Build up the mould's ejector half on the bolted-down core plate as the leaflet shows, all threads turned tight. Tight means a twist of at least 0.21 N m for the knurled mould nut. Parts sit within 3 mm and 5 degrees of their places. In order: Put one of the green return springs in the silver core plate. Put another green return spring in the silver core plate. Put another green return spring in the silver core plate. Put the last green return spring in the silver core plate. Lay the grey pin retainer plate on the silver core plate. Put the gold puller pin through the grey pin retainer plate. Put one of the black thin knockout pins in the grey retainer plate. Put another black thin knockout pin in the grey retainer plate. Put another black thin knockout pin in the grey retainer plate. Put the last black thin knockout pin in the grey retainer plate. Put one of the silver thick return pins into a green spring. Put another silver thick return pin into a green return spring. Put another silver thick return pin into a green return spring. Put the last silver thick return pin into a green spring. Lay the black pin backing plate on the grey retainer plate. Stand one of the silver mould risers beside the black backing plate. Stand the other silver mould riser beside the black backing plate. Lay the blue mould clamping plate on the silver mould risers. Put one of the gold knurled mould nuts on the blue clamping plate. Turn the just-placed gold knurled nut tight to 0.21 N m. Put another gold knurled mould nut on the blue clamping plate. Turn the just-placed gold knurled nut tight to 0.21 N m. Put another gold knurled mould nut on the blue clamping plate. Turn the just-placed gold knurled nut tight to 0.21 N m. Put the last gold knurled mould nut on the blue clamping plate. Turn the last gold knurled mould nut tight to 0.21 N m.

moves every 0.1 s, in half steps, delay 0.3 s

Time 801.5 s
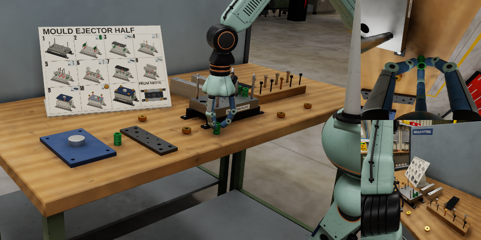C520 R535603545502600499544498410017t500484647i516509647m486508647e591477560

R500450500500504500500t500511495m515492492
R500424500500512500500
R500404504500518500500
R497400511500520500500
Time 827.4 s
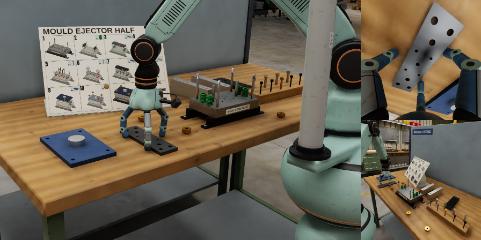C520 R483608524500600499424500435103t500441647i551529647m447530647e540482520

Rt500507500m499500500
Rt500508500m498501500
Rt500511500
Rt500512500
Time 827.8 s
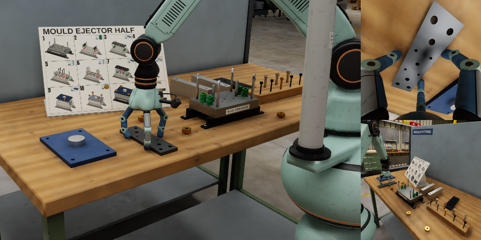C520 R482608524500600499424499435091t500447647i548528647m455527646e540482520

Rt500512500
Rt500512500
Rt500506499i492494500m509493500
Rt500518495i474484496m526483496
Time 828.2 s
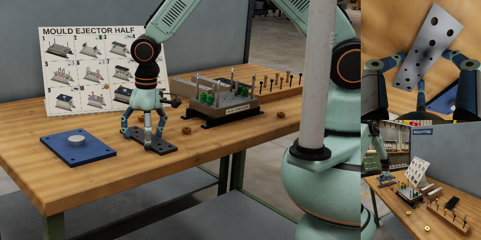C520 R483608524501600499424500435087t500456647i548529647m453528646e540482520

Rt500530489i460475488m541474487
Rt500535486i463475486m540474484
Rt500542482i472473486m530472484
Rt500541484i480477488m520476488
Ri484476490m514476491
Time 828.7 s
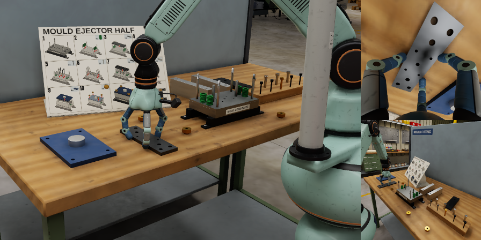C520 R483608524501600499424500435067t500458647i532526646m468526645e540482520

hold
Rt500540484i489475492m512474491
hold
hold
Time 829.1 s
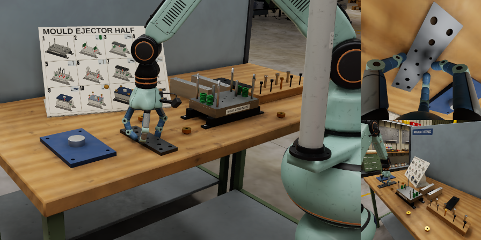C520 R483608524500600498424499435050t500458647i516524641m485524641e541481521

Ri490474491m511473491
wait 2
R502504499i490473491m510472491
R502500499
R502496499
R500492500i492473491m509472490
R500488500
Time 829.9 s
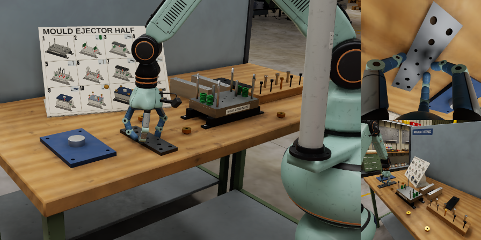C520 R483608524500600498424498435050t500458647i515524642m486524641e541481521

R500484500
R500482500i492472491m508471490
R500486500
R502486499
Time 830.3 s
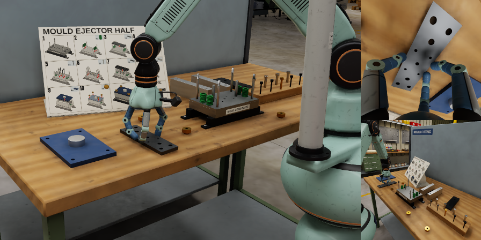C520 R483607524501600498424499435049t500458647i515524642m486524642e541481520

R502488499i493472490m507471489
hold
hold
Ri495471491m506470490
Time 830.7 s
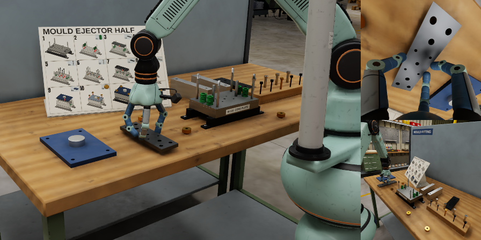C520 R483605524501600498424499435049t500458647i515524643m486524643e542480520

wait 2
R500492500
R500486500500502500500i496471491m504470490
R500480500500506500500
R503474501500508500500
R503468501500510500500
R503464501502512499500i497471491m503469490
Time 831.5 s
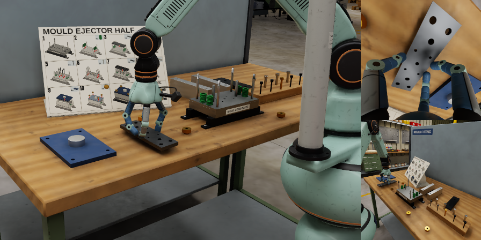C520 R483603524501600498423499436049t500457647i515523643m486524643e543479520

R504460502502514499500
R505454504500518500500
R507450508500520500500i498470491m502468490
R508444509500520500500
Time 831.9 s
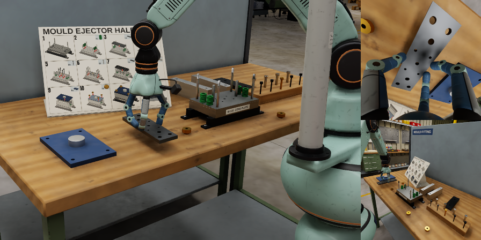C520 R483597524500600499418500443049t500457647i515523643m486523643e546476520

R512438514500522500500
R519436517499526498500
R525434525500528500500i499470492m501468491
R530434533500530500500
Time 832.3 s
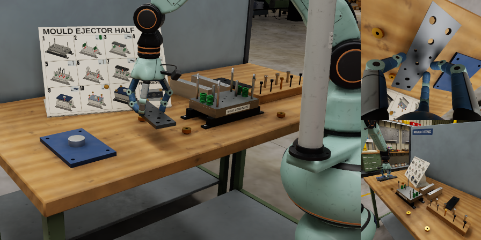C520 R484587526500600498410499456049t500457647i515523643m486523642e552471520

R539440540500532500500
R546444550500534500500i500469492m500467491
R553452557499536498500
R562458564499540498500
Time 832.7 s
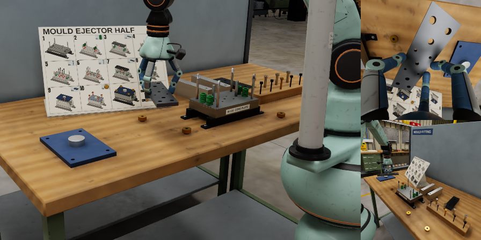C520 R490573532499600498403499477049t500457647i515523643m486523642e561465521

R567470570502540499500
R572480574502540499500
R570488575502540499500
R564494569502538499500
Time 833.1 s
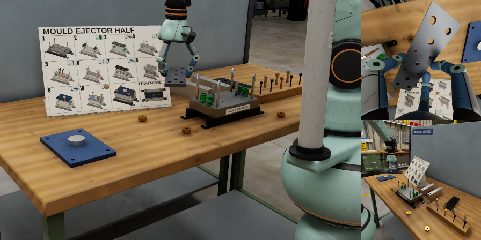C520 R502564545498600498400498505049t500457647i515523643m486523642e573459523

R563496566502536499500
R560498561500534500500
R556496558500532500500
R550496552502528499500
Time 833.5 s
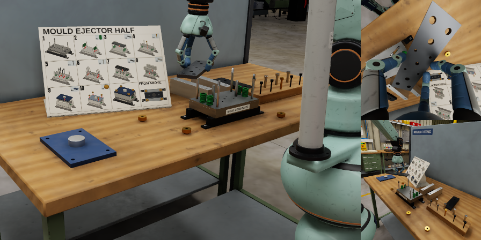C520 R517563561497600499406498534049t500457647i515523643m486523642e583456525

R546496550501528497500
R544498546501526497500
R542498545502524499500
R540500542502522499500
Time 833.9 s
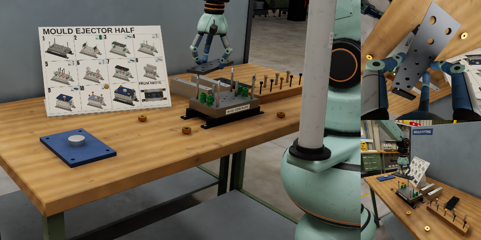C520 R529563573497600500417497556049t500457647i515523643m486523642e588456526

R538506538500522500500
R533514534500522500500
R523524524502516499500
R510530510502510499500
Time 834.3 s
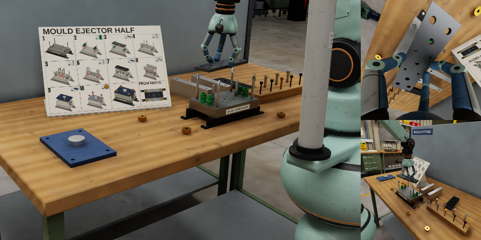C520 R538564583497600501429497570049t500457647i515523643m486523642e589456528

R504530502500506500500
R502528499
R502522499
R502516499
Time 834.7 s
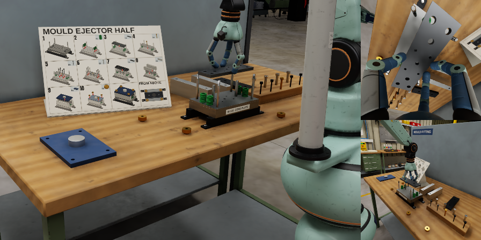C520 R542571587497600501437497577049t500457647i515523643m486523642e588457532

R501510497
R499506498
R500500500
hold
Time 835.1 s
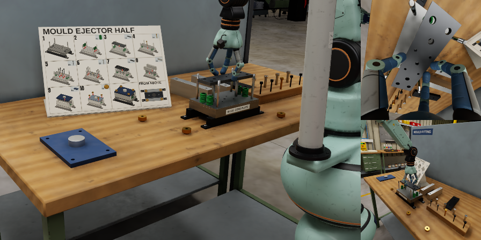C520 R542577587497600501437497578049t500457647i515523643m486523642e586458535

hold
hold
hold
R499496498501500502500
hold
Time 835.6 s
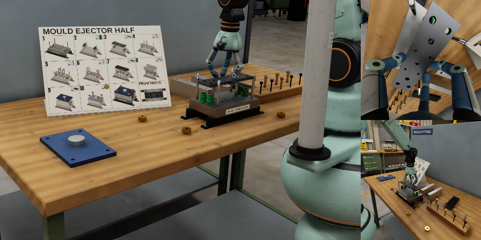C520 R542578587497600501437497578049t500457647i515523643m486523642e585459536

R501500497
R501502497
R499506498
R500506500
hold
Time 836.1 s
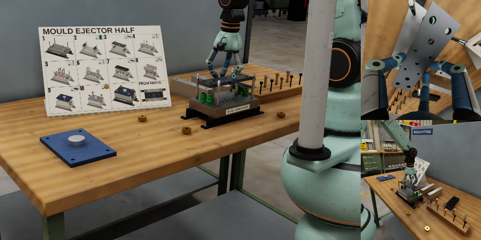C520 R542578587496600502437496578049t500457647i515523643m486523642e586459536

hold
R500496500
hold
hold
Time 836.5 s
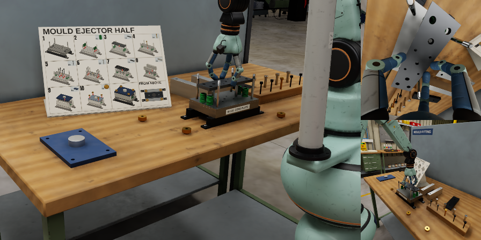C520 R542580587496600502437496578049t500457647i515523643m486523642e585459536

hold
R500498500
R500502500501500502500
R500508500
R500512500
R499512498
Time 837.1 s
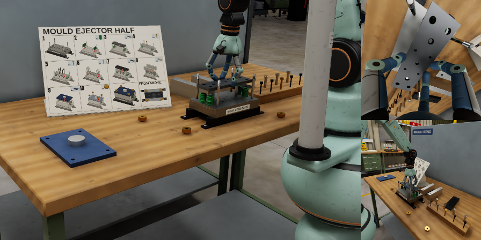C520 R542581587496600502437496578049t500457647i515523643m486523642e585459537

R499510498
R500508500498500501500
R500504500
R500500500
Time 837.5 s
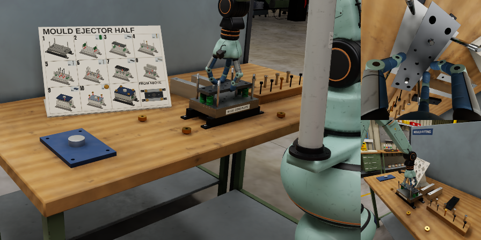C520 R541584587495600503437495578049t500457647i516523643m486523642e583460538

hold
hold
hold
Ri499469491m499468492
hold
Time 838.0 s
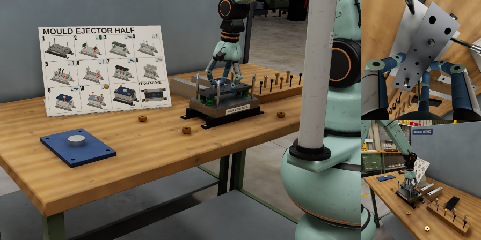C520 R541586587495600502438495578049t500456647i515522643m486523642e583461539

hold
R500502500t500522495i498485497m500483497
Rt500499500i501500500m500500499
Rt500498500i502501500m498501500
Rt500496500i504502501m496502501
Rt500491500i518507502m482507503
Rt500477499i535512502m465516503
Ri536510502m457512501
Rt500490499i524505501m473504501
Rt500501500i511500500m489498500
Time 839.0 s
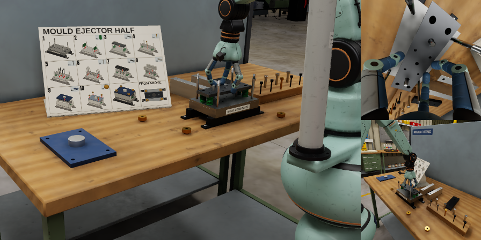C520 R541586587495600502438495578054t500453647i518524643m484524643e583461539

Rm499497500
Rm501498500
hold
Rm500499501
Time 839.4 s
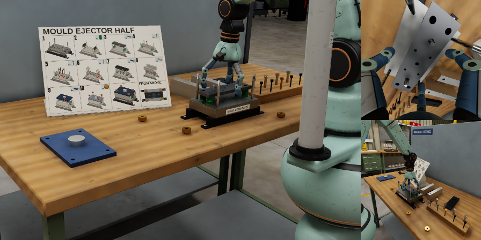C520 R541586587495600502438496578114t500434646i554533646m444534646e583461540

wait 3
R500490500
R500472500
R500462500
R500460500
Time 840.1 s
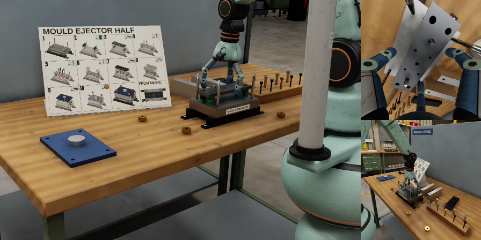C520 R541586587495600502438496578112t500436647i555532646m445532647e583461540

R500470500
R500486500
hold
hold
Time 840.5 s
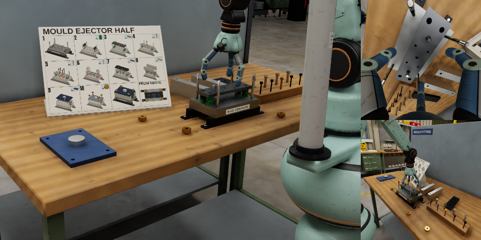C520 R541578587495600502438495578112t500436647i555532646m445532647e586459536

hold
R508478507500504500500t500512500i489493501m509494500
R519458517500510500500
R536458530499514498500i489493500m509495500
R548470544499516498500t500505500i490494500m510495500
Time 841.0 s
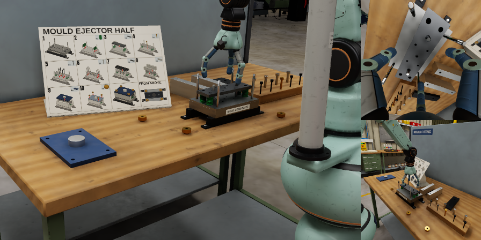C520 R541577587495600502438496578112t500436647i555532646m445532647e586458535

R555484552501516497500i490494500m510495500
R560494553501516497500t500504500i490494500m510494500
R566498559499518498500t500506500i489494500m510494500
R573500569498520497500t500511500i489494500m511494500
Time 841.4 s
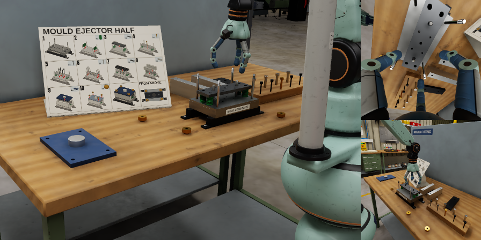C520 R548569593495600502445496584086t500448647i543525647m455526647e591457533

R578502573500520496500t500512500i489494500m511494500
R581504574501522497500t500512500i489494500m511493500
R584502574501522497500t500512500i490494500m511493500
R584502574498522497500t500513500i495497500m505497500
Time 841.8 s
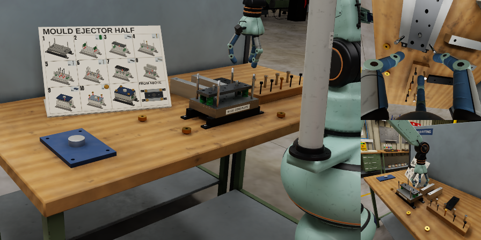C520 R563568607497600501457498590063t500455647i531518647m467519647e593458539

R580502572498522497500t500513500i496497500m506497500
R576504570501520497500t500504498i493496497m507496497
R571510565501520497500t500512495i482490491m520489491
R566520559501518497500t500505498i494497497m506497497
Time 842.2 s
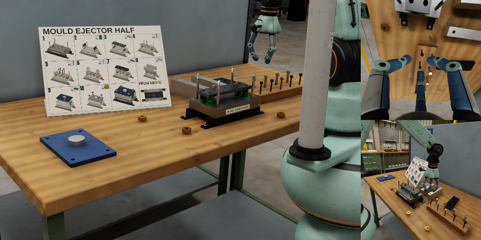C520 R581568623499600500472499596035t500471647i519511647m479512647e596462550

R558538554501518497500t500512496i489494494m511494494
R550554548499518498500t500497503i510506505m491505505
R529558527499514498500
R512552509502510499500i510506505
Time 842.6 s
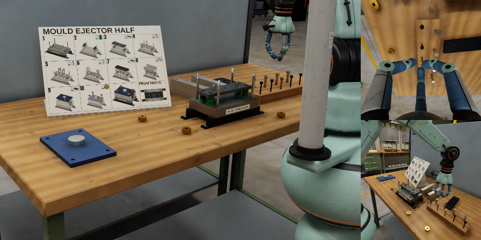C520 R596571637500600499487501599007t500483644i507504642m492505642e601468561

R503532501
Rm498501500
hold
hold
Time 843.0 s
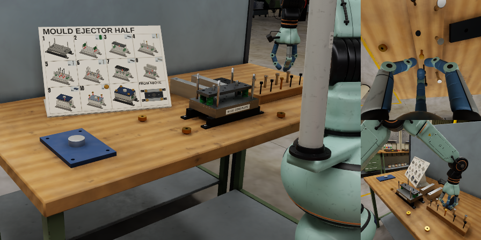C520 R604582644501600498498502600021t500481646i516509646m485509646e604476571

hold
R496514500
R493528499
R496534500
R498530501
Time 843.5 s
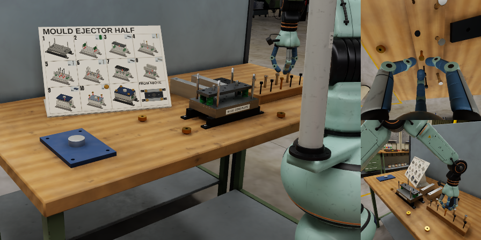C520 R604584644501600499499501600024t500480647i517510647m483510646e604476571

R500518500
hold
hold
hold
